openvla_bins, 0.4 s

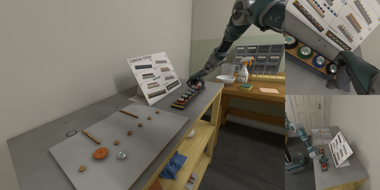R 357 -40 887, 8 93 37, -75 -19 64, 24, tips 16 20 106, 16 74 108, 6 44 72, -10 41 63, -22 39 57. Base. Camera 352, -9 -92 -37

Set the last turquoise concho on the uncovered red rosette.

123 104 111 128 128 128 65 128 128 128 128 128 128 128 128 128 128 127 130 128 128 129 128 128 128
